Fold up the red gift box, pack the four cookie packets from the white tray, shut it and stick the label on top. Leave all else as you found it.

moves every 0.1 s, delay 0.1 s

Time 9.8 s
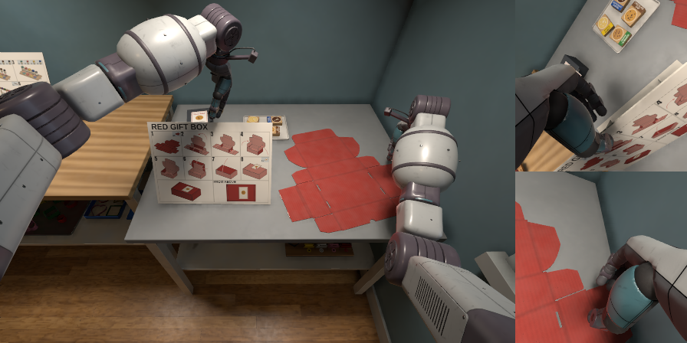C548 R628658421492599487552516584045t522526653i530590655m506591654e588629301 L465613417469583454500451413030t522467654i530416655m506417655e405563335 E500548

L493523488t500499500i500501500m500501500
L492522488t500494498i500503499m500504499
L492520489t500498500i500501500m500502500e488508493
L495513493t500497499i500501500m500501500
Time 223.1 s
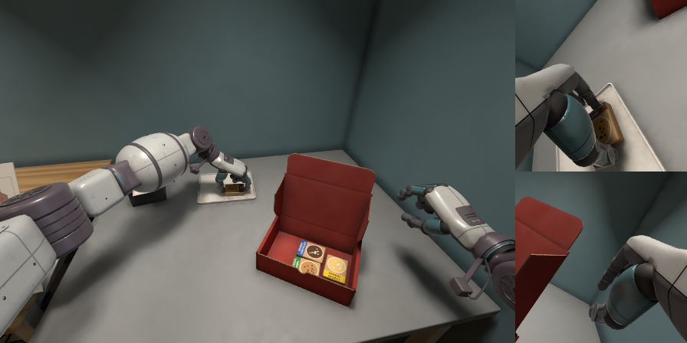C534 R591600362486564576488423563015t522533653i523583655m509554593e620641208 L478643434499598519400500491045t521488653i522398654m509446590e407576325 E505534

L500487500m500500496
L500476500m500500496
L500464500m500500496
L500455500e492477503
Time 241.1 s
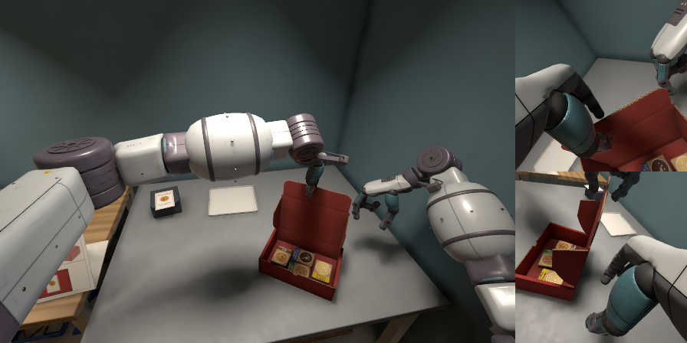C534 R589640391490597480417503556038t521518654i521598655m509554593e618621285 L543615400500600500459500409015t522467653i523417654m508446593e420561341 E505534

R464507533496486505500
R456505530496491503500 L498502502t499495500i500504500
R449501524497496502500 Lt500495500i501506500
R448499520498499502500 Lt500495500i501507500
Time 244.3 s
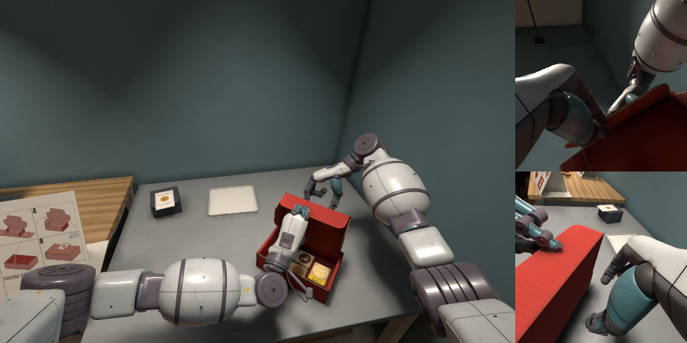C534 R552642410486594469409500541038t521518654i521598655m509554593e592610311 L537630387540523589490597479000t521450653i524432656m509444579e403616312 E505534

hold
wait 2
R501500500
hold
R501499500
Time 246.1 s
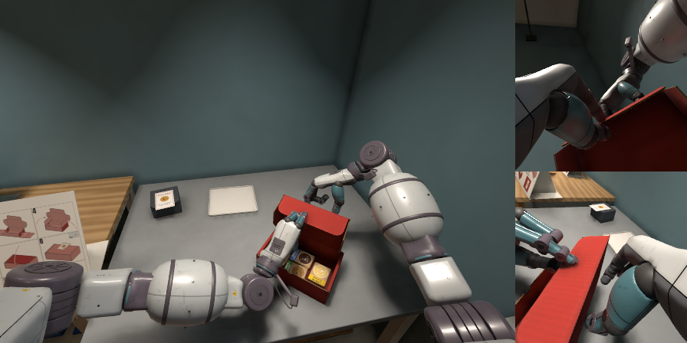C534 R549641399482594471415500553038t521518654i521598655m509554593e597622299 L535637384551524582487597480001t521455653i523423656m509444580e397613311 E505534

R493500490500500499500 L493516492499500501500t500511500i499493497m500504507
R489501484503500498500 L489518484496500502500i499495497m500501507
R485503476506500496500 L483521475493500504500m500500506e479500487
R482506471508500495500 L480524470490500507500i500504499e475497486
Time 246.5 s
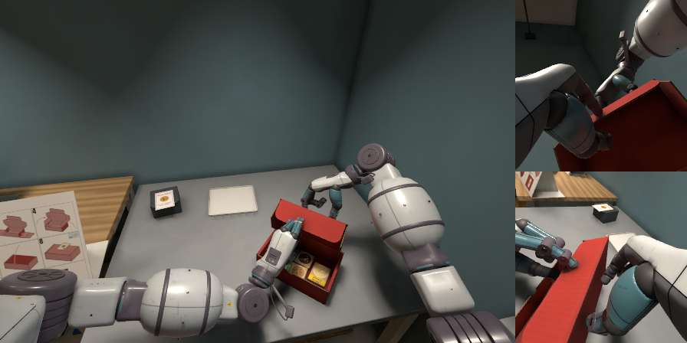C534 R546641393483595474415500553038t521518654i521598655m509554593e597625295 L531642378551527581486596477018t521467653i522410654m509446589e395615308 E505534

R481509471508500494500 L480526471488500508500i501507499m500500503e475495486
R482515473508500495500 L482529474485500509500i501509500e478494487
R483520475507500495500 L485532478483500510500i501509500e481494490
R487521479506499496500i500501499 L489530483485500510500i501508500e487495494
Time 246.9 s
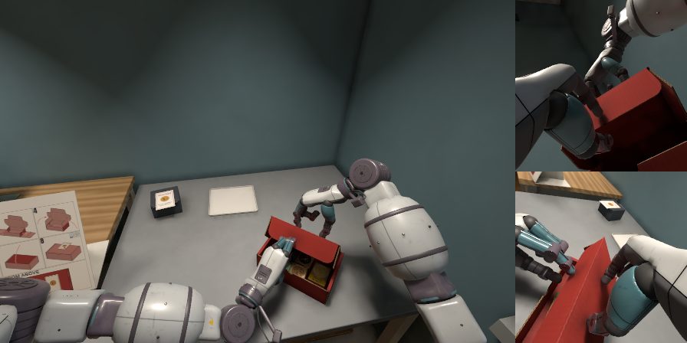C534 R539645383491599486415500553038t520517653i521598655m509554593e600634284 L524653367547545575476589461017t521467653i523414653m509446593e385613303 E505534

R490518485504499497500t502500499 L492527488489500508500i500505500e493497497
R493515489504500498500 L494523493492500505500i500502501
R494515491503500498500 L496521496494500504500
R496512493502500499500 L497516497i499498501
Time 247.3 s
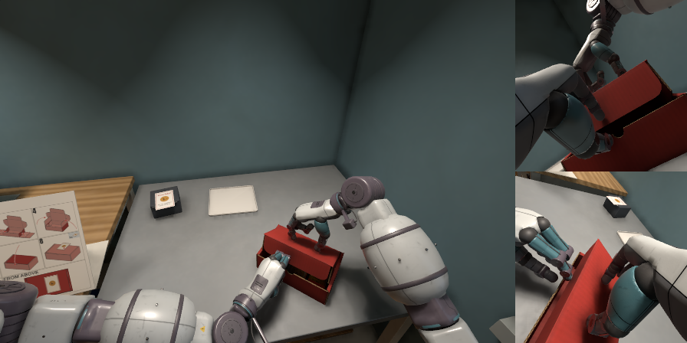C534 R535651376496600493415500553039t521517653i521598654m509554593e600640275 L520664361543560568468580450013t521467653i523421654m509446593e381612300 E505534

R497508497t501500501 L499508499i499496501
R498506498t500500501 L499505499i499494502
R499506498i501500501 L499505499i499493502
R499506498 L497504496i499493501
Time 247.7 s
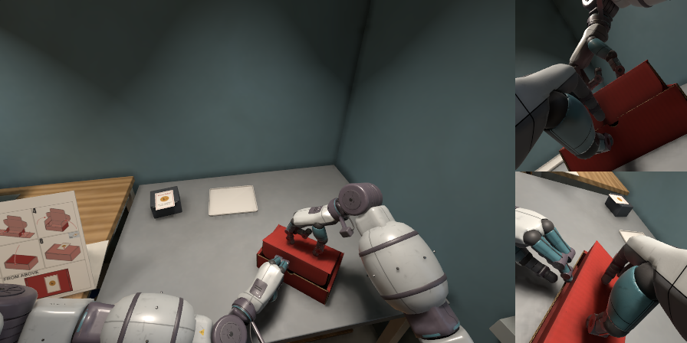C534 R534654375496600494415500553039t521517653i521599654m509554593e600641272 L520667360542561567467579448013t521467653i523421654m509446593e381613299 E505534

R499506498t500501500 L495501492i499493501
R499507498 L492499487e492497495
R498508497 L489498484e490496494
R498510497 L486495480i500501499e486495491
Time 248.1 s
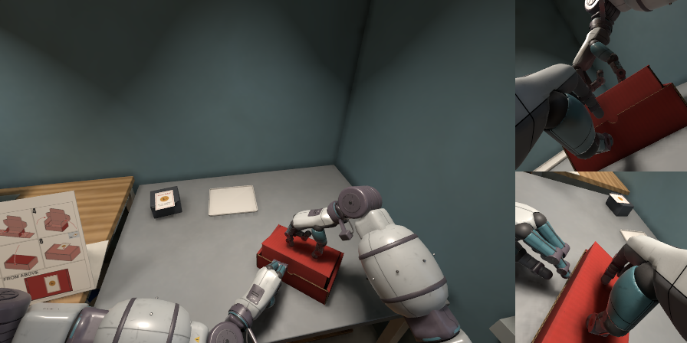C534 R534656374496600494415499553038t521518653i521599655m509554593e600642271 L517668356542561567467579448017t521467653i522414656m509446593e379613298 E505534

R498512496 L486493478i500502499e484496489
R498512497 L490494485e490497492
R498512497i500499500 Li500501500
R499511498
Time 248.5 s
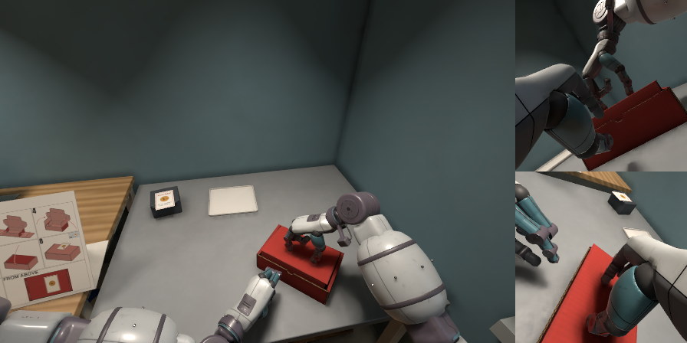C534 R533660373496600494415499553038t521518653i521599655m509554593e600644269 L513665349542561567467579448016t521467653i523416655m509446593e374611294 E505534

R499512499
R499510499i501499499
R500508499
R500506499
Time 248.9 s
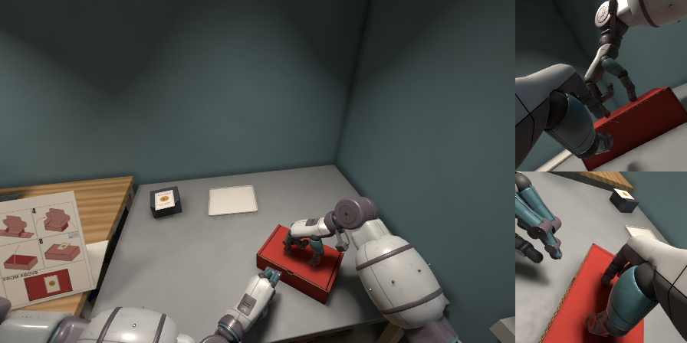C534 R533664372496600494415499553038t521518653i522598654m509554593e599644267 L513665349542562567467579448016t521467653i523417655m509446593e373611294 E505534

R500505500
R500503500t501499500
Ri499501501
hold
hold
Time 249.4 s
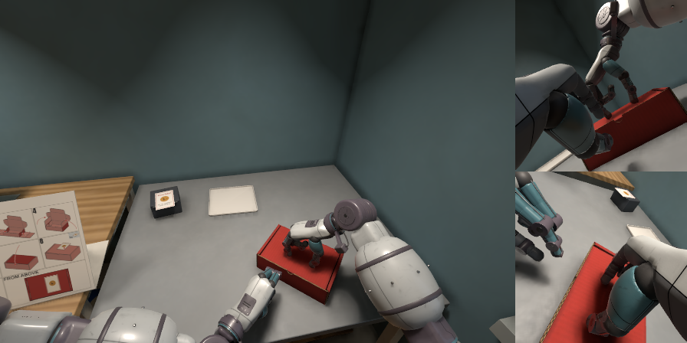C534 R533665372496600494415500553037t521518653i522597654m509554593e599645267 L513665349542561567467579448016t521467653i523417655m509446593e374611294 E505534

hold
hold
L501499499
hold
Ri500502500
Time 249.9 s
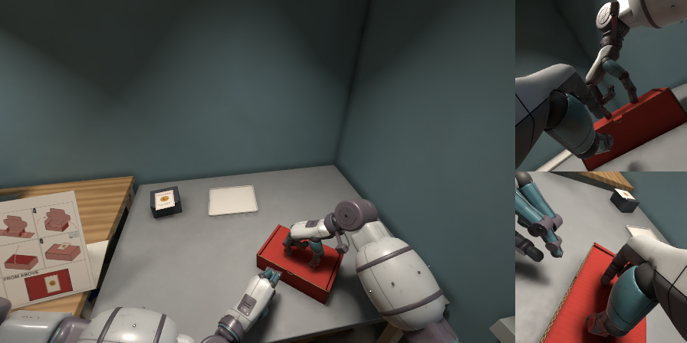C534 R533665372495600494415499553038t522518653i521597655m509554593e599645266 L513665349542562567467579448016t521467653i523417655m509446593e374611294 E505534

Rt499500500i499503500
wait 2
R501488501 L492480507500497500500
R503474501e501495509 L484461513500494500500e486482500
R511463501501501499500i500501500 L474453520501491499500e482477500
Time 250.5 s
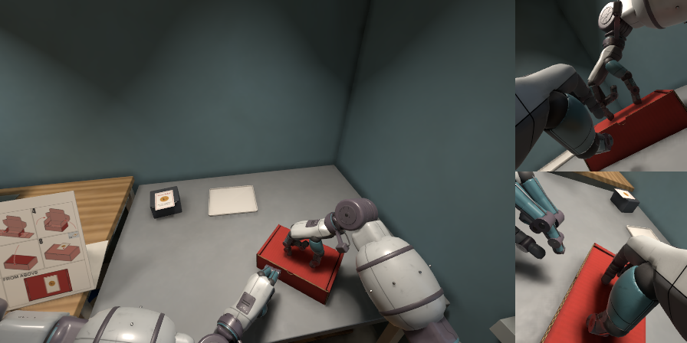C534 R533662371496600494415500553039t521518653i521599655m509554593e600645266 L511660350540561568468579447016t521467653i523417655m509446593e373610293 E505534

R521467498501503498500i501499500 L468463523502489499500e484480498
R535475498501504498500t501500500 L462476527502486499500e486487494
R543479499502505499500 L460483532502485499500e489491494
R547485498502505499500i500499500 L458493533502484499500e491494494
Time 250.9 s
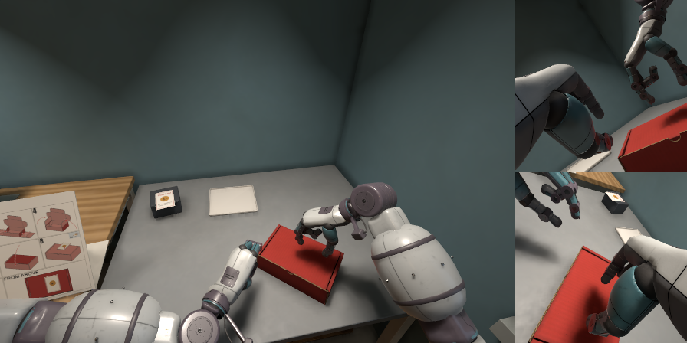C534 R543649372498600496417500556039t521518653i522599655m509554593e605641269 L497646361529559575479580445016t521467653i523417655m509446593e366602293 E505534

R546486497501505498500 L457497534503484500500e493497495
R546483499502505498500 L456497534503484500500e495497496
R543486498502505498500 L456499534502483499500e497498497
R528492498 L456501534502483499500e499500499
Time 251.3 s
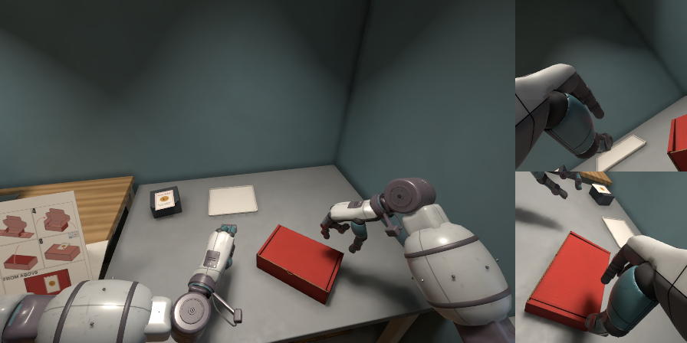C534 R562643371499600500422500562038t522518653i521598655m509554593e614638263 L479644374513557581491582443016t521467653i523417655m509446593e362599290 E505534

R512496500 L456501534503483499500e501500500
L456505534503483500500e502502501
R499500501 L456503535503483499500e503502502
L456505535502484499500e505503504
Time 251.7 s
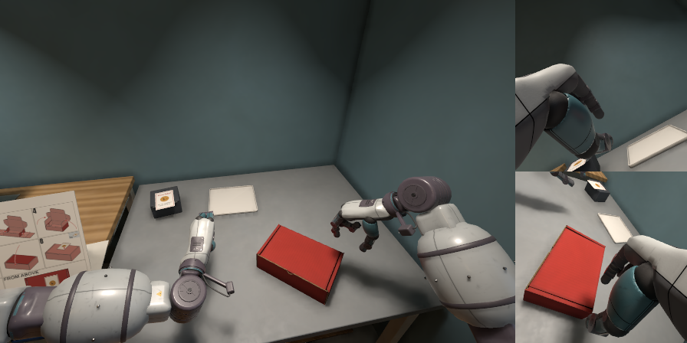C534 R567642372500600500423500563038t522518653i521598655m509554593e618636262 L460644389495554584505584446016t521467653i523417655m509446593e361599290 E505534

L456505535502484499500e506504505
L457506535502483500500e508505506
L457507535502483500500e510507507
L458513534502484500500e513509508
